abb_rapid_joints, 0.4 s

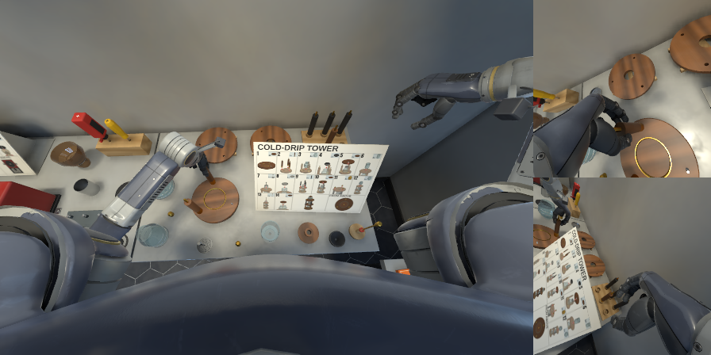R joints 83 59 -48 103 86 -100 -31, 401 -369 393, 4 3 -100, 77 64 5, 33, tips 15 23 125, 24 71 125, 6 71 125, -10 40 66, -22 39 59. L joints 69 37 -99 105 19 -85 56, 414 205 133, -25 -8 -97, -91 -31 26, 20, tips 15 -30 124, 23 -65 125, 6 -65 125, -10 -40 63, -21 -39 57. Torso joints 709. Base. Head -3 66. Camera 92 -4 767, 41 -2 -91, -5 -100 0
T_ROB_R: MoveAbsJ [82.7,59.4,-48.1,102.8,86.5,-99.8,-31.2], vmax, fine, tool0;
T_ROB_R: g_MoveTo 32.9;
T_ROB_R: Set_thumb [14.8,22.7,124.7];
T_ROB_R: Set_index [24.2,70.6,125.3];
T_ROB_R: Set_middle [5.9,70.5,125.0];
T_ROB_R: Set_ring [-10.1,40.3,66.0];
T_ROB_R: Set_little [-21.5,39.1,59.1];
T_ROB_L: MoveAbsJ [69.1,37.3,-99.1,105.2,18.7,-84.6,55.6], vmax, fine, tool0;
T_ROB_L: g_MoveTo 19.8;
T_ROB_L: Set_thumb [15.4,-30.0,124.2];
T_ROB_L: Set_index [23.4,-64.6,125.2];
T_ROB_L: Set_middle [5.9,-65.0,125.0];
T_ROB_L: Set_ring [-9.7,-40.2,63.1];
T_ROB_L: Set_little [-20.9,-39.1,56.7];
Set_torso [709.2];
Set_base [0.0,0.0,0.0];
Set_head [-2.9,65.9];

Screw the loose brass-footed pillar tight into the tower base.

T_ROB_R: MoveAbsJ [82.7,59.3,-48.1,102.7,86.4,-99.8,-31.3], vmax, fine, tool0;
T_ROB_R: g_MoveTo 33.4;
T_ROB_R: Set_thumb [14.5,21.9,124.7];
T_ROB_R: Set_middle [5.8,70.1,125.1];
T_ROB_R: Set_ring [-10.2,40.2,65.5];
T_ROB_R: Set_little [-21.2,39.0,58.8];
T_ROB_L: MoveAbsJ [69.3,53.5,-104.1,101.1,50.1,-63.8,3.9], vmax, fine, tool0;
T_ROB_L: g_MoveTo 5.4;
T_ROB_L: Set_thumb [16.0,-40.2,121.4];
T_ROB_L: Set_index [22.8,-60.6,124.3];
T_ROB_L: Set_middle [6.0,-60.4,123.4];
T_ROB_L: Set_ring [-9.6,-40.1,58.4];
T_ROB_L: Set_little [-20.5,-39.2,53.4];
Set_base [0.0,0.1,0.0];
